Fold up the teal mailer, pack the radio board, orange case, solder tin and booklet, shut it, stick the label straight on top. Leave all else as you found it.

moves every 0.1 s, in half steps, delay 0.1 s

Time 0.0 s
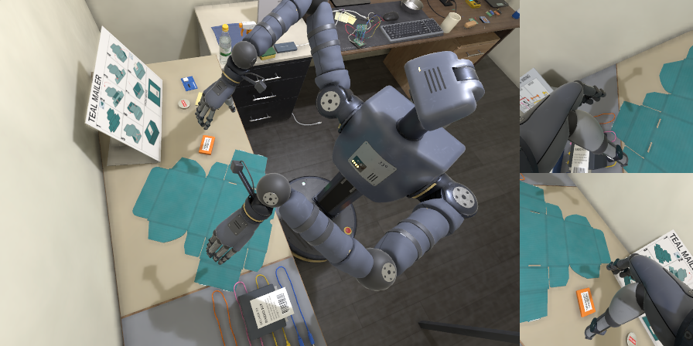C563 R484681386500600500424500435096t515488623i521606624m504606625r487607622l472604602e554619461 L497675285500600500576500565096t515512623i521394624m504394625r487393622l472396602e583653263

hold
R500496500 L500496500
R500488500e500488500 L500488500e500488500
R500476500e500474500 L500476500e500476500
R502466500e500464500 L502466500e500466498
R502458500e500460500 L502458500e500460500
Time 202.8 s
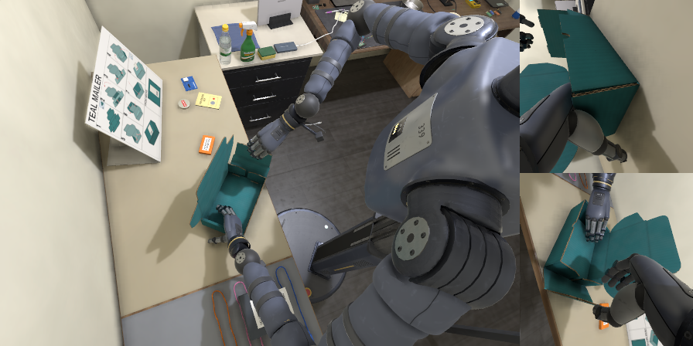C563 R522694365466592519440494420041t515519624i521575625m504575625r488575621l473577609e588615437 L487728304429567520469496405094t515508624i521399626m504399625r487398622l473399604e541645215

R525502534477534482500t500496500i500504500m500503500r500504500l500504500
R527502537475536482500t500496500i500504500m500504500r500504500l500504500
R525504534475536482500t500496500i500503500r500504500l500503500
R523506534476532484500t500496500i500504500m500504500r500504500l500504500
R520508529480528487500m500503500r500503500
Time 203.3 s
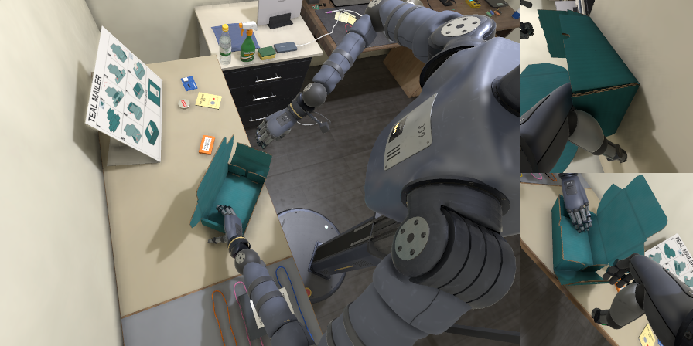C563 R532694375487599502415490449053t515512624i521581625m504581625r488582621l473584609e604613442 L487728304429567520469496405094t515508624i521399625m504399625r487398622l473399604e541645215

R513516520487518490500t500496500i500505500m500505500r500504500
R504520511493508495500l500502500 Li511508502
R497514504498504498500i500502500m500502500l500502500
hold
Lt500499500
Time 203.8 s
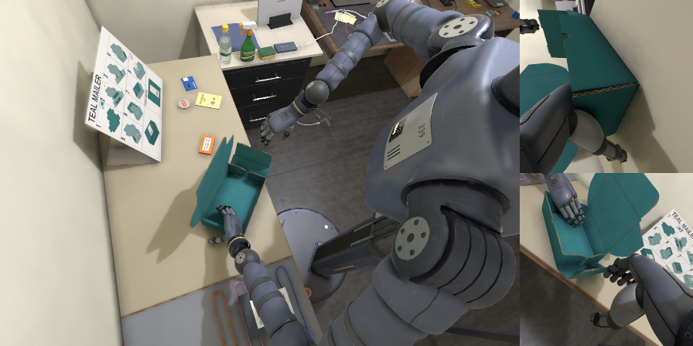C563 R535697378492600496410491458062t514509624i521585625m504585625r488586621l473588609e608613442 L487728304429567520469496405094t515508624i521399625m504399625r487398622l473399604e541645215

hold
R494506501500498502500t501498500i500502500m500502500r500502500l500501500
R485528506494492515500 Lt500501500
R478552509489486531500t500497500i500503500m500503500r500503500 Lt500501500
R481558505488482535500t500498500l500502500
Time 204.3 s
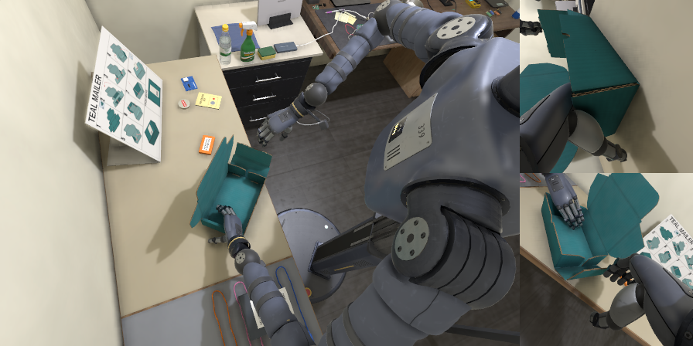C563 R533701378483598493413482454065t515507624i521587625m504587625r487587621l473589609e609615441 L487728304429567520469496405093t515507624i521399625m504399625r487398622l473399604e541645215

R484556501491480531500i500501500
R482552497491480531500t500501500i500499500m500499500r500499500l500499500
R476548486491478533500t500501500l500499500
R472538475491476533500t500502500r500497500l500499500
R467516464496476528500t500510500i500495500m500498500l499501499
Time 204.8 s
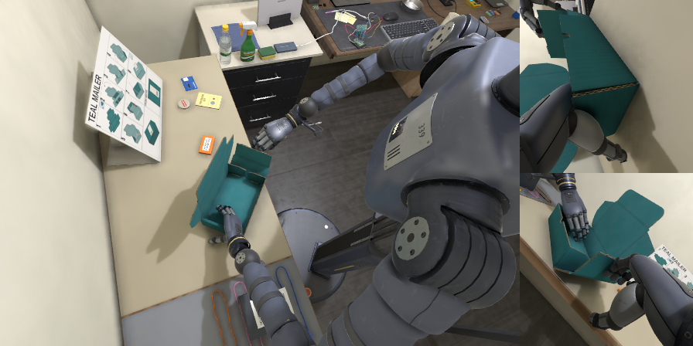C563 R527714376457587477434452442066t515507624i521587625m504588625r487588621l473586610e622636426 L487728304429567520469496405094t515508624i521399625m504399625r487398622l473399604e541645215

R466502458500478522500t501517499i500492500m500496500r500496500l499500499e477534466
R464498458501478520500t501524497i500487499m500493499l499501499
R466500458503478519500t501519497i500489499m500491499r500495500l499499499 Lt500499500
R466498462508480515500t499492501i500501500m500496500l500497499
R467498466510482514500t499487502i500504501m500497501r500495500l499503498
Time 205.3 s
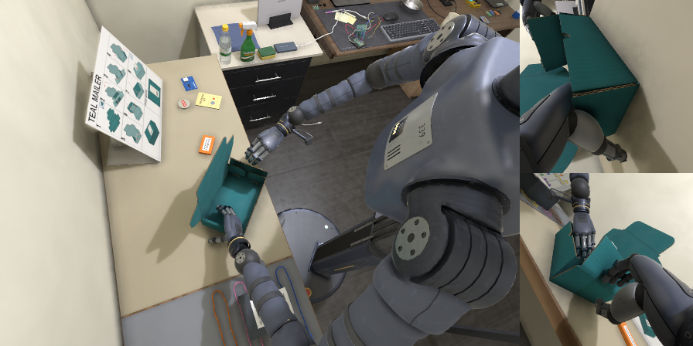C563 R518714363445576467462441428032t516529622i521573624m504579624r488581621l474581611e613647416 L487728304429567520469496405093t515507624i521399625m504399625r487398622l473399604e541645216

R467498468514484514500r500496500l500496499
R465498464516484513500t500497500m500497500r500496500l499499499
R460498459523488510500m500498500r500498500l499498499 Lt500501500i511508502
R452506456532492505500t500501500i501512503l499500499
R454522460542500501500
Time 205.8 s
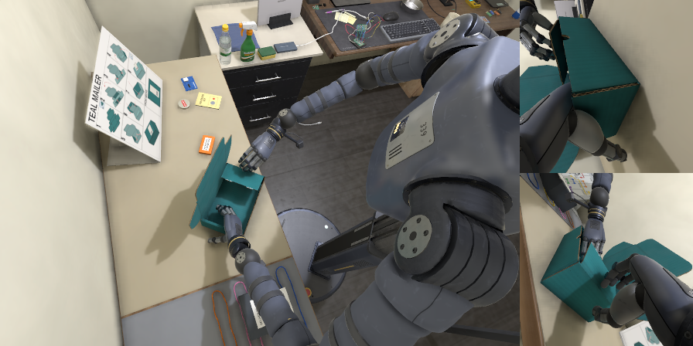C563 R512712356440575472478451416036t515517624i520560621m504576625r488577621l473579609e606647415 L487727304428567520469495405092t515507624i521402626m504399625r487398622l473399604e541645216

R460534469547506497500t500501500i501516505r500497500l500498500 L500530490
R471544481541508494500t500506500i501515507m500499500r500491500l500492500 Li512501500
R475556492534508491500t501510499i500516509m500497500r500492500l500492500 Li512500500
R477568502529508484500t501514498i500517511m500496499 Lt500499500
R482584511525510480500t501515496i500519513m500496499 Li512499499
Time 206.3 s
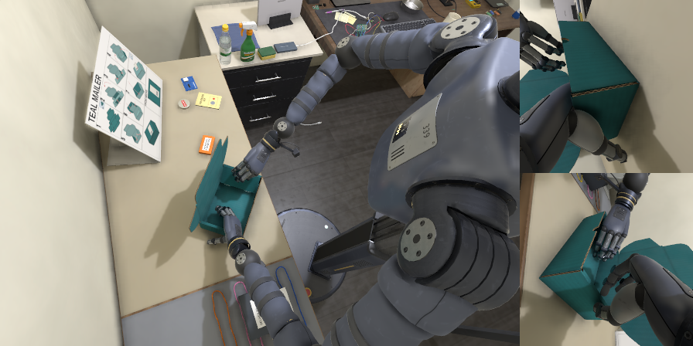C563 R506714350442581501475483405021t515523624i520543609m504574625r488569621l473571609e582634422 L487727303427566519470495405092t515508624i521403627m504399625r487398622l473399604e541645216

R487506504500500498500t502521494i500519516m500496498 L489508504500500498500
R495498507491496505500t502523494i500521522m500497499 Li513499499
R489508504t502525493i500516515m500495499r500496500l500496500
Rt501522494i500511511m500495500r500495500l500495500 L498512500i507497499
Rt501521494i500509509m500495500r500495500l500495500 Li506496499
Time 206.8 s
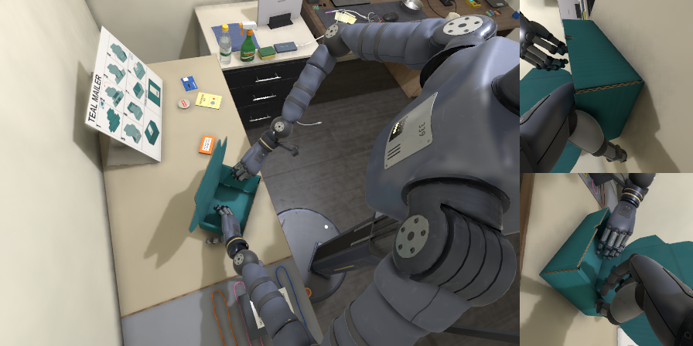C563 R505713351444583505474488404013t516528623i520546614m504568623r488567621l473569609e571626423 L485726304428566521471498404091t515507624i526403626m504399625r487398622l473399604e542646215

R490520496498500500500t501518495i500506506 Li505495499
R493518495494494501500t500509498i500504503m500501500r500501500l500501500 L500520500i505495499
R493514491488486502500t500504499i500500499m500501500r500501500l500501500 L500528502i504495498
R494512489483484503500t500503499i500502500m500502500r500502500l500502500 L498530502i506494498
R495510491481486505500t500503499i500505501m500503500r500503500l500503500 Li505494498
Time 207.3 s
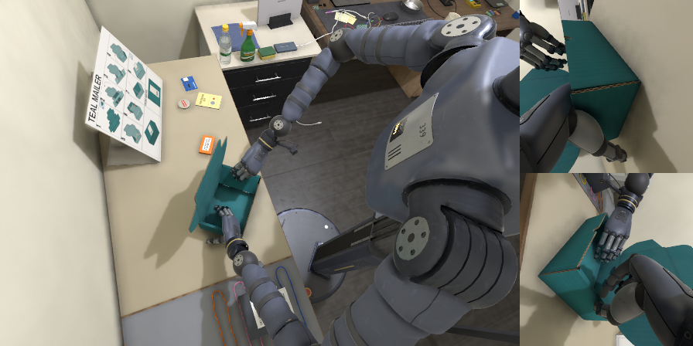C563 R505713350443582496480482404016t516523624i520541613m504566623r488564621l473566609e576629423 L486727304428566521470498405092t515507624i523401626m504399625r487398622l473399604e542646216

R495514493483488505500t500504499i500507503m500504500r500504500l500504500 Li506495499
R494516497485492504500t500500499i500517508m500508500r500510500l500510500 Li506495499
R492522499t499497500i500527513m500508501r500511500l500511500 Li506495499
R488526500496498499500t499497500i501536515
R488526498t499497501i501544515m500503502
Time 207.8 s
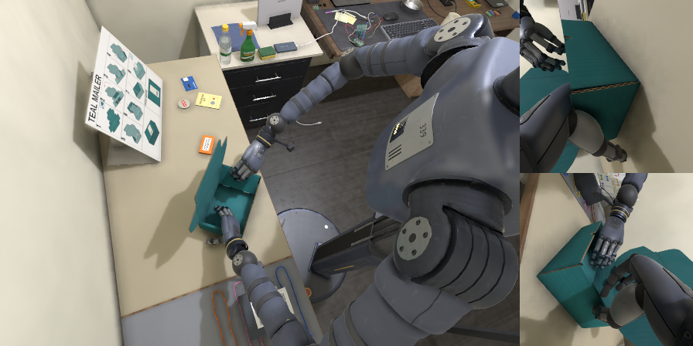C563 R505714350441579483489471405026t515518624i520543610m504575624r488577621l473579609e589641418 L486728303429567520470498405093t515507624i521399626m504399625r487398622l473399604e541645216

R486526498i502555514 Li506495498
Ri502558512 Lt500499500
R483526489i502558511m500501500 Lt500498500
Rt500501500i502550508 L496522499t500498501i507494498
Rt500504500i500505500m500499500r500499500l500499500 Lt500497501i507493497
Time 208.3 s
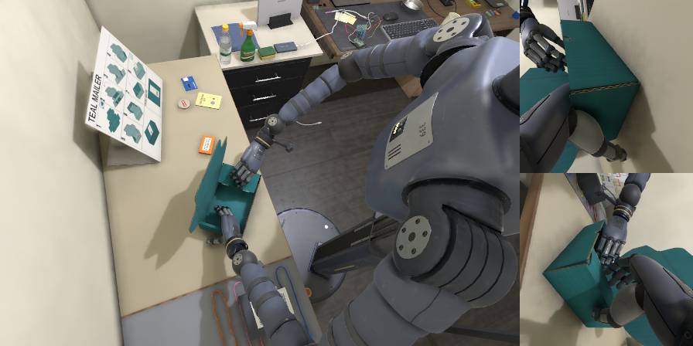C563 R503717349441579483489471405058t515515625i522599624m504577625r488578621l473580609e589642417 L486728304430568521470498405092t515506624i521400626m504399625r487398622l473399604e541645216

R501500504t501511498i499487502m500497499 L498520500
R503498507494498501500t501521497i499479503m500495499 Li507495497
R503494509483490503500t502528493i499478500m500493498 Li507495497
R505492507477484506500t502526494i499485500m500494499 Li507494496
R508492501474482508500t502521495m500495499r500498500l500498500 Li507492496
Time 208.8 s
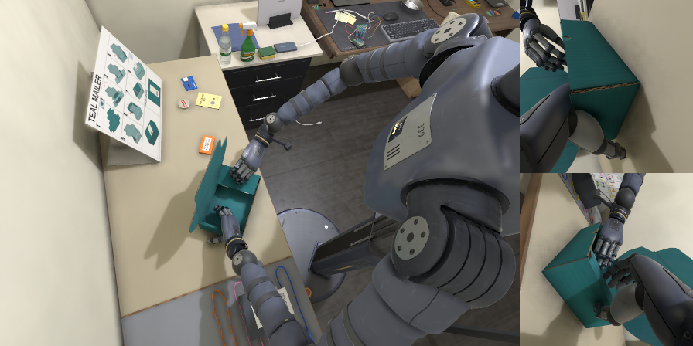C563 R504716351440576474494464407036t515524624i521580625m504572624r488577621l473579609e591645415 L486728303430568520470498405090t515504625i521399626m504399625r487398622l473399604e541645216

R505492497476484508500t501512498i500499500m500498501r500496500l500496500 Li508493496
Rt500505499i500504500m500501501 Lt501499500i507496498
R497496491t499503500i501506500 Li507498499
Rt500503499i500503500 L498520500i507500500
Rt500503499i500502500m500501500 Li507502501
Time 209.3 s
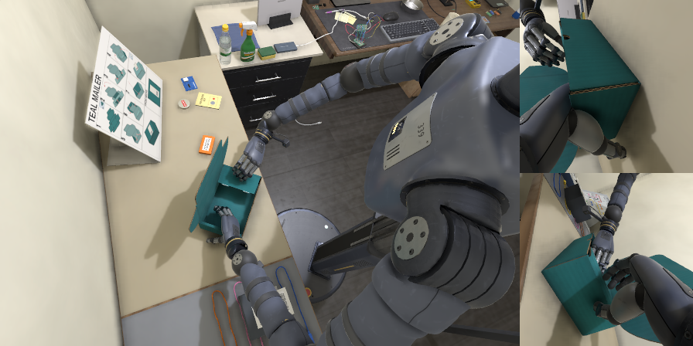C563 R506715351440569460503453412037t515523624i521581625m504570625r488573621l473575609e593648411 L486728303430568520470498404092t516503625i521394622m504399625r487398622l473399604e540645216

R495498493t500503499i500501500 Li507503502
R495500495i500502500m500501500 Li507504503
R489508492511508496500t500503500
R482518489526518490500 Li507504502
R478526486534522487500t500502500i500501500 Li506505502
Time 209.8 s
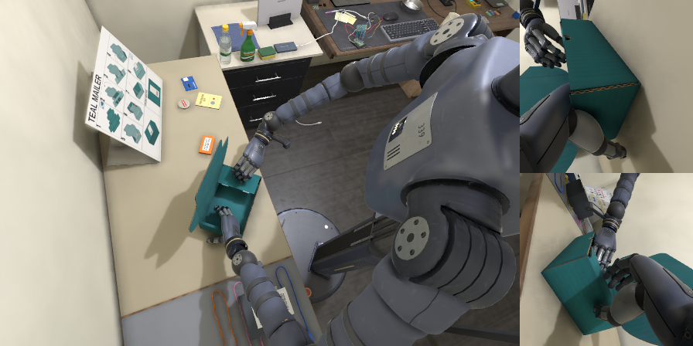C563 R505716350440573468498458409041t515521624i521583625m504571625r488573621l473575609e593648412 L486728304430568521470498405091t516503625i521395624m504399625r487398622l473399604e540645216

R474532486536524488500
R476534488532520489500t500502500 Li506505502
R479534491528516490500t500502500l500501500 Li506506502
R486532496524512492500t501502500i500495500m500501501r500502500 Lt499500500i506506502
R491526503515508492500t501502499 Li506507502
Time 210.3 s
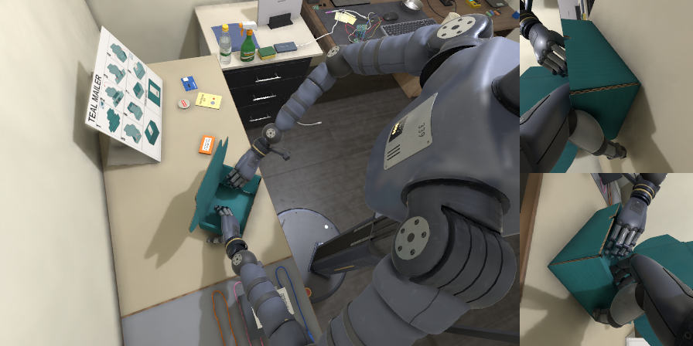C563 R500725349445583504477490403048t514515625i521583625m504572625r488573621l473576609e572635415 L486728304430568521470498405090t516503625i521396625m504399625r487398622l473399604e540645216

R495522507509506491500i500489500r500499500l500498500
R498516510505504493500t502510499i500498500m500497499l500499500 Li506508502
R498512510503502494500t502519497i500495499m500494498
R498508510t502526494i500493498m500491497 Li506509502
R498504510t502522495i500490499 Lt501500500
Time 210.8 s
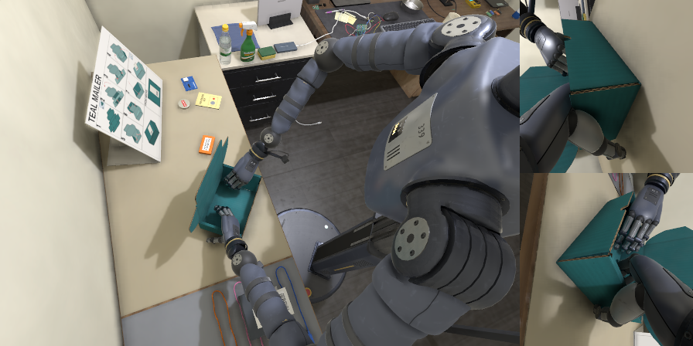C563 R500728351449586510474496404034t515524623i520575625m504570624r488572621l473575609e565631413 L486728304430568521470499405091t515504625i521396625m504399625r487398622l473399604e540645216

R499504506t501521495i500488498m500490498r500496500l500496500 Li506510502
R499502504i500489498m500491498r500495500l500495500
R500502502t500518495i500490498m500491498r500494500l500494500 Li506510502
R500500502i500491498m501490497r500496500l500495500
R499500504t500518494i500491498m501489497r500497500 Li505511503
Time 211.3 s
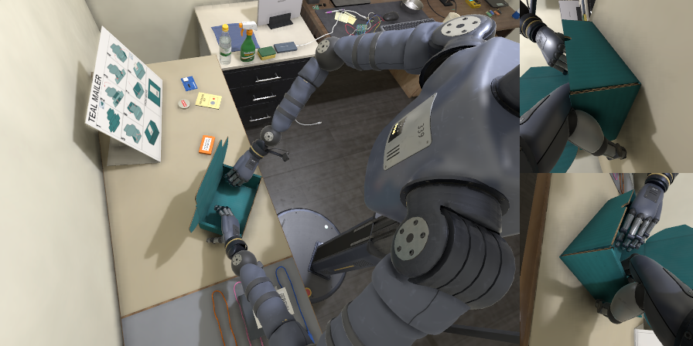C563 R501728353449586510474496404022t515530623i520569624m504566624r488566621l473568609e566631414 L486728304430568522469499405091t516504625i521397624m504399625r487398622l473399604e540645216

Rt500519494i500490498r500498500l500497500 Li505512503
R499500504r500498500
Li505513503
Lt500499500
R497500504501500504500
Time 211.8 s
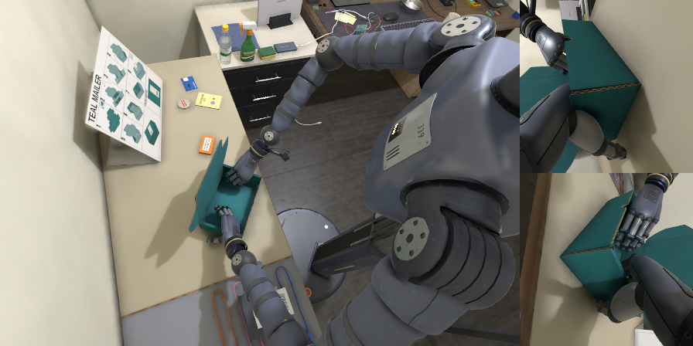C563 R501728353449586510474496404022t515530623i520569624m504566625r488564622l473566609e567631414 L486728304430568522469499405091t516504625i521397625m504399625r487398622l473399604e540645216

R497498504504500513500 Li505514503
R497498504505500521500
R495496503506500523500t499520493i500489497m500487495r500498500l500498500
R493494503506500525500 Li505514503
R493494505506500525500e554536490 Li505515503
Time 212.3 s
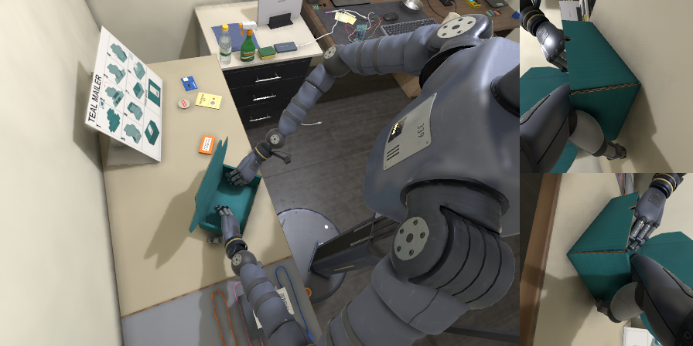C563 R500727353437577513475496403020t515531623i521567624m504564625r488563622l473565609e574637414 L486728304430568522469499405090t516503625i521398625m504399625r487398622l473399604e540645216

R495498503505500521500
R496504501504500515500t498519494i500490498m501488496r500499500
R498510502
R498518502t497520493i500491498l499499500 Lt499500500
R498522502503500505500t502523492i499492498m500492498
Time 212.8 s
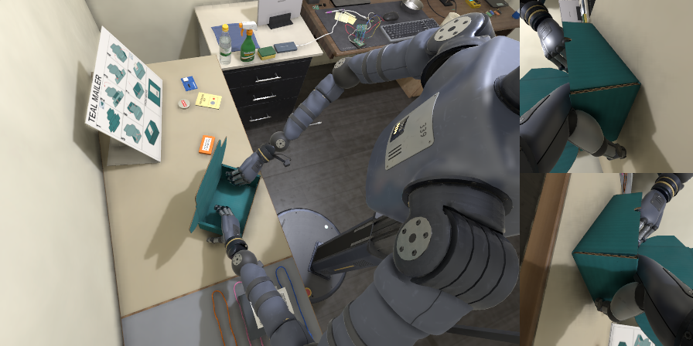C563 R499727353429569514476494403017t516531624i521565624m504562625r488561621l473564609e585645411 L486728304430568522470499405089t516503625i521400626m504399625r487398622l473399604e541645217

R499526504
R499530504 Li506512503
L495522495493498505500
hold
Lt501500500
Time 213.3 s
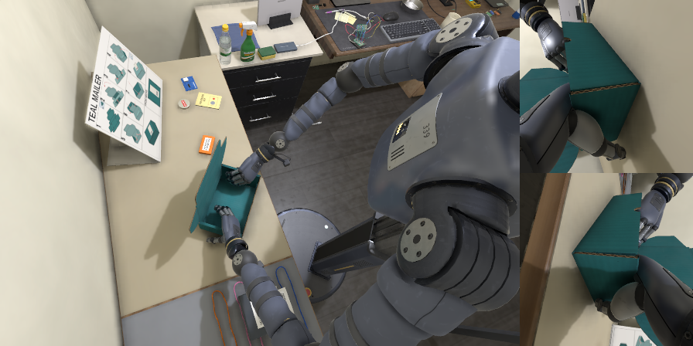C563 R499727353429569513477494403017t516530624i520564624m503561625r488561621l472563609e587647409 L486728304429567521470498405089t515504624i521400626m504399625r487398622l473399604e540645217

Li506511502
R499524504505502505500t503533486i500488496m501491496 L495524495i506510502
R499514504504502503500t504536484i500487496m501490496 L495530495
R497506504500504498500t504536483e485486516 L495532495
R497500504493510495500i500486495e494490513 L495532495
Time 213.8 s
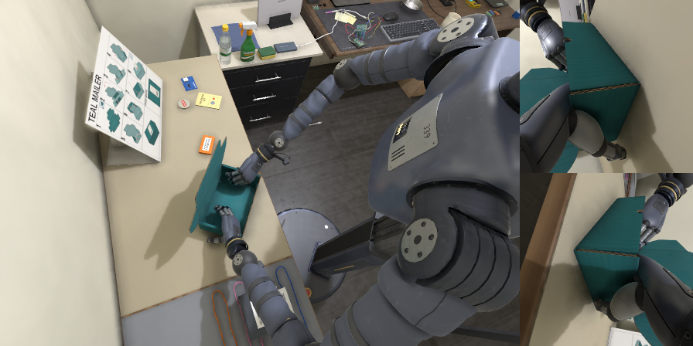C563 R499727353427567514481501402017t519531624i520564624m504561624r488561621l472563609e584645411 L486728304429568521470499405089t515504624i521400626m504399625r487398622l473399604e541646217

R507502497 L495532495i506509501
R516500486490500500500t503530485i500483495m501484495r501493497l500498500 Li508506501
Li509505501
Rt505530484i500486495m501486495 Li509505501
Rt505531483i499491496m501489495r500496499 Li509505501
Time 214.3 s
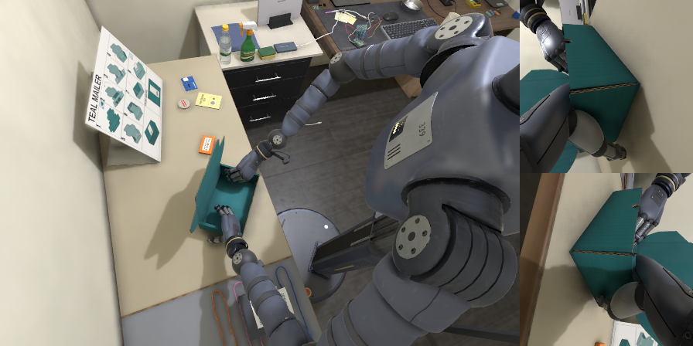C563 R499726355431571516475496403007t517537623i521559623m503559625r488559620l472561609e581642413 L486728304430569521470499405089t516504624i519401626m504399625r487398622l473399604e540645216

Rt505532483i499493497m501491496r500498500
R504502488i500494498 Li510505501
Rr500497499 Li510504501
R504502486r500496499
Rt505531483 Li511504501
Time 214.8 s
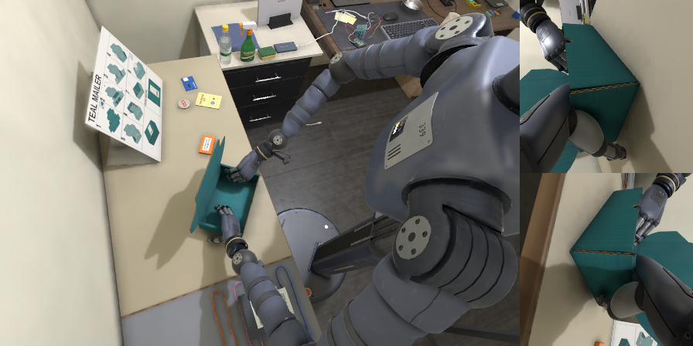C563 R499726355431570516474497403006t518538623i521559623m504558625r488559621l472561609e581641413 L486728304430568521470499405089t516504624i520401626m504399625r487398622l473399604e541645217

Li511503501
R504504486t505525488i499497499m501493497r500497499
R504508486497498506500t504519492i499501500m501495498r500498499 Li511503501
R504512486499498508500t504514494i500503500m500496498 Li511502501
R506514487501496506500t503512496i500505501m500498499r500499500 Li512502501
R506518487t498509497i500501500m500497498
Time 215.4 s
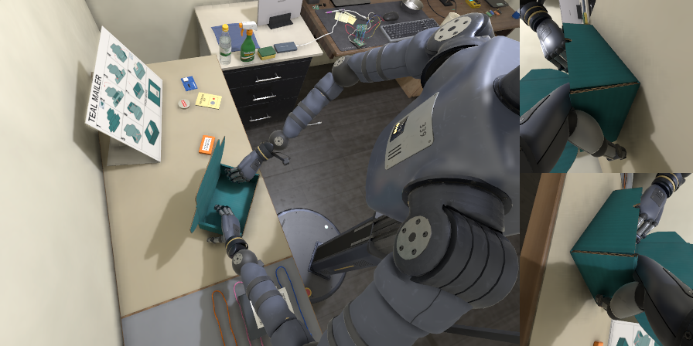C563 R498726355429569516474496404008t518536623i520560623m504558625r488559621l472561609e584644412 L486728304430568521471499404089t516504624i520401626m504399625r487398622l473399604e541646217

R508522489t498508498i500501501m500498499 L495532493i512501500
R508524489t498507498
R509524491499502504500i500501501
R489508502496502497500t498509498i500499500m500498500l500499500 L489508504500500498500i511499499
R503510494l500498500
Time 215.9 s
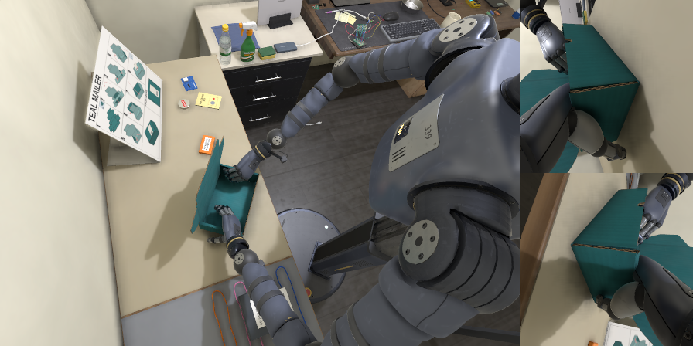C563 R496726356427567517478500402010t517536623i521562624m504558625r488558621l472561609e582644411 L486728304429568520472499404089t516504624i522402626m504399625r487398622l473399604e541646218

Lt500501500i509497498
Rt502508498 Lt499503500i507498498
Ri500499500m501495499l500498500 Li506497497
Rt503516495i500495499m501493498 L497516495i505496497
R510502485t505528488i500489496m501490496r500497499 L497522495t500501500i504495496
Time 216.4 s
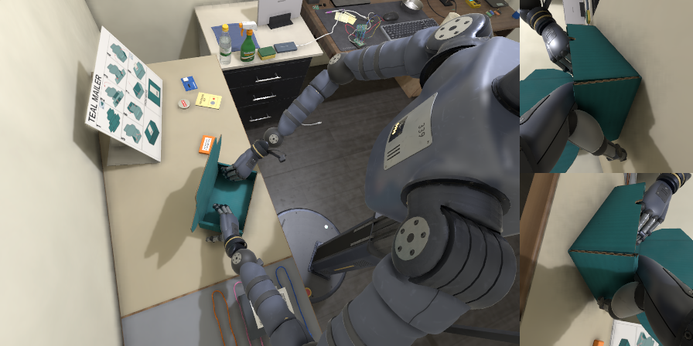C563 R495727357431570516476498403010t513535624i521561624m504558626r487559621l472559609e580642412 L485727305430568521472501404092t515507624i527400626m504399625r487398622l473399604e541646217

Rt506536481i500486494m500489494r501496499 L497526495i503496498
Li502497499
Rt506537481i499489496m501487494r501496499l500499500 Li502497500
Rt506536481l501498499 L495524495i501497500
Rr500496498l501497499 Li501498501
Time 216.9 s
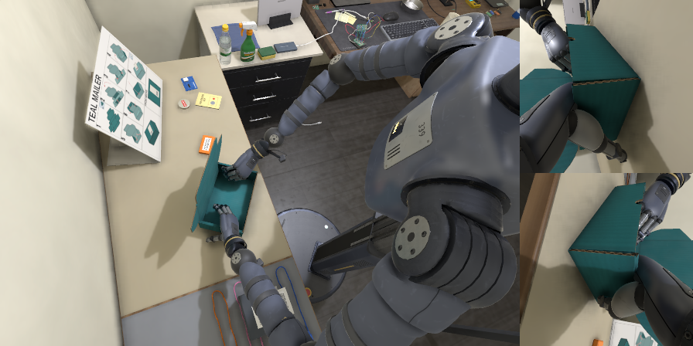C563 R495727357430570516476498403004t514537623i521555622m504556625r488557621l472558609e580642412 L485728305431570521472502404094t515508624i525398623m504399625r487398622l473399604e540645217

Li500500501
Rl500499500 Li500501501
R510504485i500491496 Li500502501
R510510485 Li500503501
R511516483
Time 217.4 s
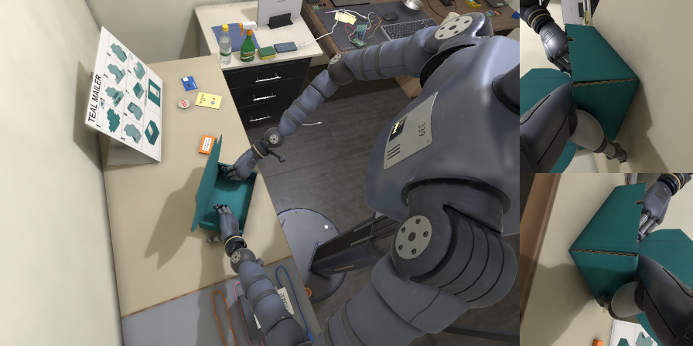C563 R495727357430570516476498403004t514537624i520555623m505556626r488557621l472557609e580642412 L486728305432571520472501404095t515508624i522395624m504399625r487398622l473399604e538645217

R510518485i499490495r500497499l501498500 Li501504501
R510518485 Li501505502
R510516485501494504500
R511512483 L492520499i500505502
R511510483
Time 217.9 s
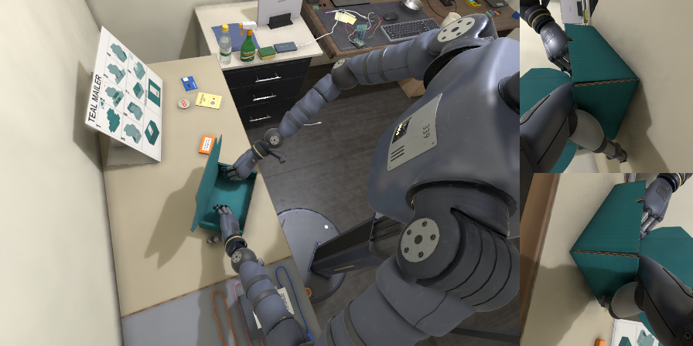C563 R495727357431570517474497403003t512538623i520555622m505556626r487558621l473558610e582644410 L486728305432571519473500404095t515508624i521397625m504399625r487398622l473399604e537644217

R513508482 L492520499501504508500i500505501
hold
Li501505501
Li502505501
hold
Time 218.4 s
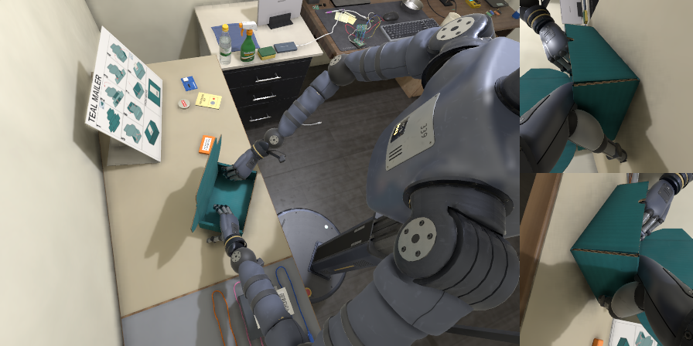C563 R495727357430569517475499403003t513538623i520556622m505556626r487558621l473557610e580642412 L486728305432571519472500404094t515508624i520398625m504399625r487398622l473399604e537644217

L492510497t500496500i501507500m500505500r500504500l500504502
L492488497501502508500i501506500
L498462498504500503500t500496500r500504500
L512434498507496493500t500495500i500502500r500502500
R513506480 L526424488509492481500t500499500i500499500
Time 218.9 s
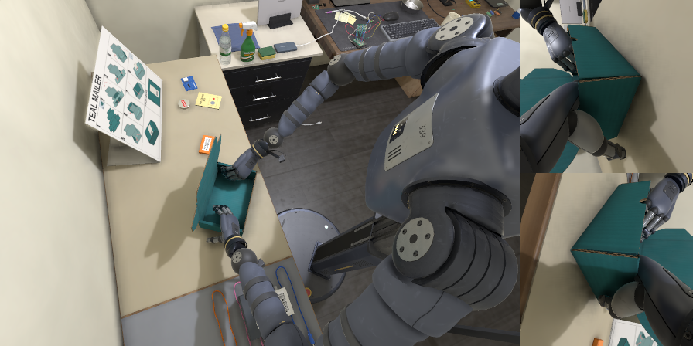C563 R495727358430570517476499403003t512538623i520556623m505557626r487558621l473557610e580642412 L486724304432571519473500404084t515504625i521405625m504404625r488402622l473402606e537642214

R513502482 L537420473513486470500r500501500
R510498477499494506500 L536428451514478466500
R506498477499490506500e562548465 L520446422513470470500
R504500486499488504500e579560450 L504458401513464472500
R506502503502488502500 L492460395512462474500
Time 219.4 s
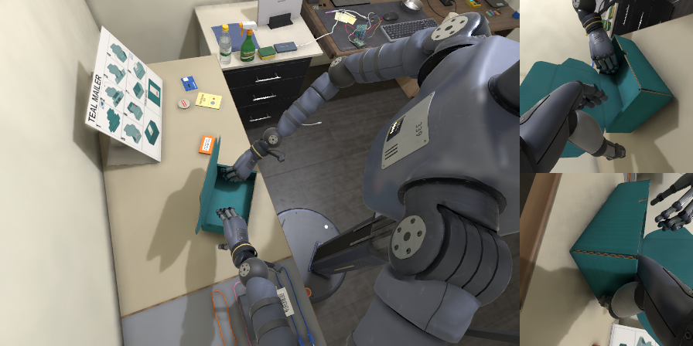C563 R494727355429570512480497402003t513538623i520556623m505557626r487558621l473557610e585646409 L494705293448584517492515401083t515502625i521404625m504404625r488403622l473403606e537624197

R502502502501482504500 L480456408508460473500
R494504501499478504500 L464446432505458470500
R488504502497478504500t505533482i500486494 L450434458503458470500
R488504500498478502500 L440428480500462472500
R488504498500476502500 L438426492498464473500
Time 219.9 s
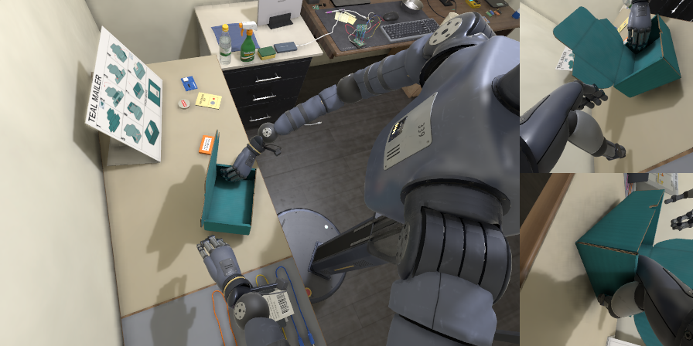C563 R493727355427569501496498400003t515539623i520558623m505557626r488555621l473555609e591652402 L488690271468594508535519408083t515502625i521404625m504404625r488403622l473403606e541603186

R488504498500478502500 L441428499496466473500
R490504498500480502500 L445432503496468473500
R490504496500478502500t503533483i500485494 L446432508498470475500
R491504494500478502500 L446434508498472475500
R491504494498478500500 L461452506499478482500
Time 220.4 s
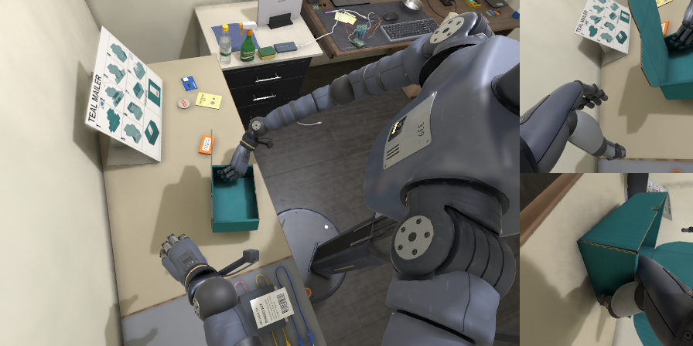C563 R490727355429569487516498401003t515539623i520558623m505556626r488555620l473555609e583651399 L473670270491600499565505424083t515502625i521404625m504404625r488403622l473403606e531593188

R490504496500480500500 L481478503
R493504495500482502500 L496496501500498498500
R495502495500486502500
R497502495498490502500t502532483i501484494r500498500
hold
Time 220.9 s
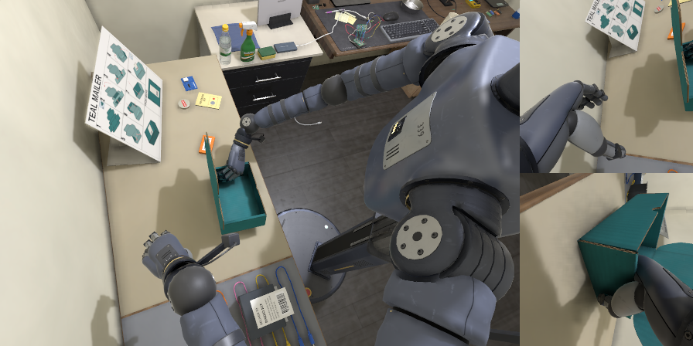C563 R488727353432569475532498405003t515539623i519558623m505556626r488554620l473555609e575649396 L469663270500600498572498431083t515502625i521404625m504404625r488403622l473403606e529596190

hold
Rt501532482r500497499
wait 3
L500502500
hold
hold
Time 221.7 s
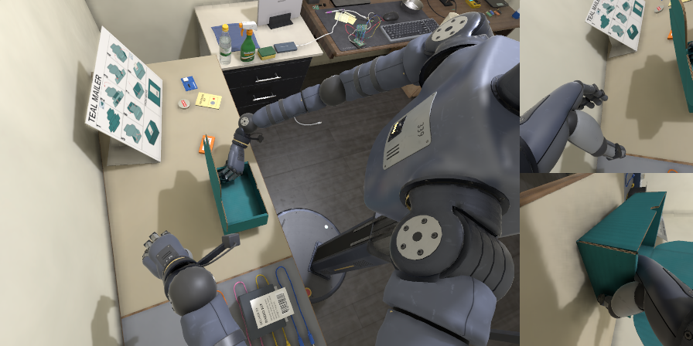C563 R488727353432569474534497406004t514539623i521558624m505556626r488554621l473555609e574649395 L469664270500600498572499431083t515502625i521404625m504404625r488403622l473403606e529596190

Rt500532483i499484493r501497499
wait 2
R500504498506498503500
R501502496512498504500
R501502496512500504500
R500502498509500506500t499525489i500488495m500491496
R502502498507498505500t499509497i500496499m500497499r500499500
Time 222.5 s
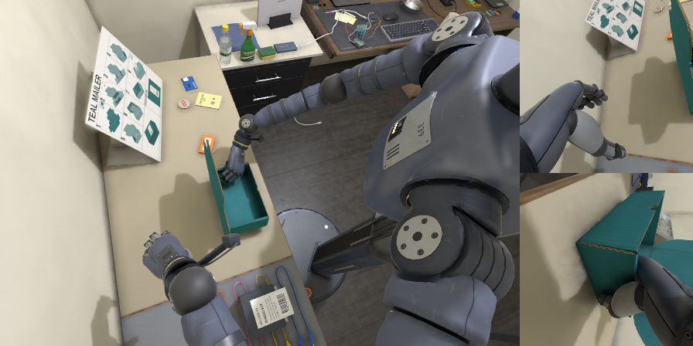C563 R488727352431569479534506406004t514539623i521558623m505556626r488554621l473555609e576649398 L469664270500600498572499431083t515502625i521404625m504404625r488403622l473403606e529596190

R502502498506498503500t500499500i500501500m500501500r500501500l500501500
Rt500498500i500503500m500502500r500502500l500503500
Rt500498499i500504500m500503499r500503500l500504500
R500502500500500502500t500497499i500505500m500504499r500504500l500505500
R502500498t500494500i500506501m500507500r500509500l500507500
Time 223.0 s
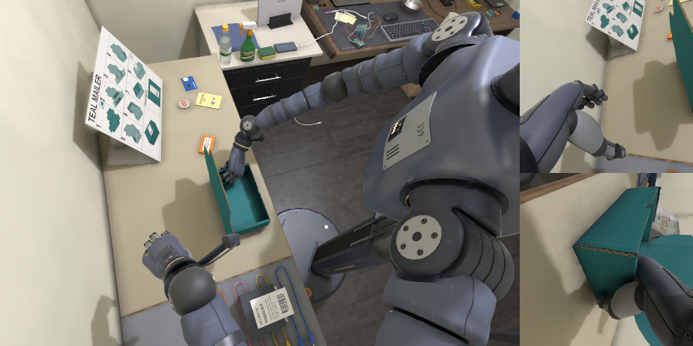C563 R488727352430569481534510407010t514535623i521561623m505559626r488557621l473558609e576648398 L469664270500600498572499431083t515502625i521404625m504404625r488403622l473403606e529596190

R506486499498500500500t501488501i500513502m500512500r500510500l499513500
R510472500495500495500t501493501i500507501m499507500r500509500l499508500
R514460500489502490500t501490501i500510501m499509500r500511500l500511500
R520458503484506485500t500496500i500503500m499503500r500506500l500505500
R519456505481508481500t500492500i500506500m500507500r500508500l500509500
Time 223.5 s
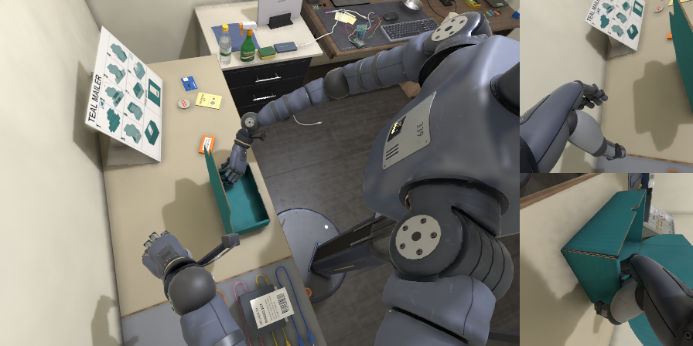C563 R490721352432571480534505406031t515525624i521573625m505570626r488569621l473571609e578647403 L468664270500600498572499431083t515502625i521404625m504404625r488403622l473403606e529596190

R519456507479508480500t500496500i500501500m500503500r500503500l499504500
R519456507477514482500t500493500i500504500m500506500r500507500l500507500
R523458508472520483500t500496500i500501500r500504500l500503500
R523462508470528487500t500494500i500504500m500505500r500506500l500505500
R521466509467534491500t500497500r500503500
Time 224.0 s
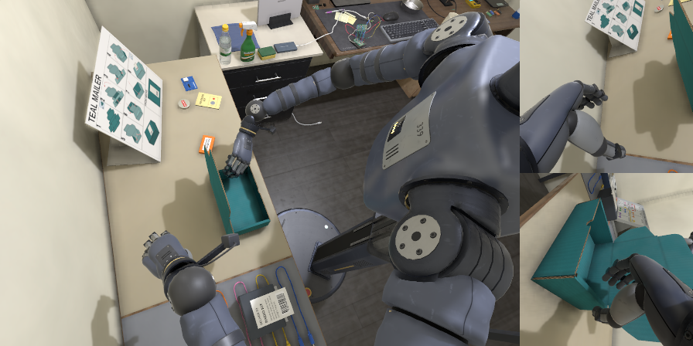C563 R496710354442576471520479404047t515516624i521578625m504578626r488579621l473581609e585645411 L468664270500600498572499431083t515502625i521404625m504404625r488403622l473403606e529596190

R521472507469536493500t500496500i500504500m500504499r500503500l500504500
R519476507468538495500i500503500m500503500r500503500e570522491
R515480506468538495500t500497500l500502500e572526481
R515482506470538495500t500497500i500502500m500502500r500503500l500502500e569524476
R515482506472540498500i500502500e567520472
